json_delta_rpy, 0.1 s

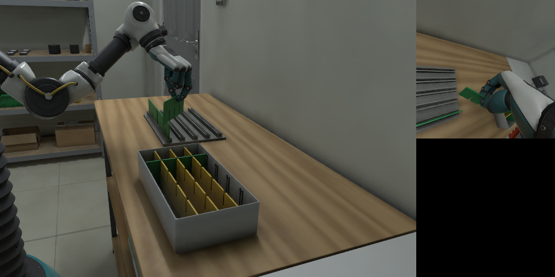R 513 -467 154, -4 -2 -100, 42 -91 0, 0, tips 15 40 124, 24 53 125, 6 54 125, -10 43 56, -22 42 50. Base. Camera -80 -1157 375, 68 65 -35, 70 -72 2

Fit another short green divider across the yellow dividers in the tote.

{"arm": {"position": {"x": -12.1, "y": -20.7, "z": -0.3}, "rotation": {"roll": -0.2, "pitch": 0.0, "yaw": -3.7}}}
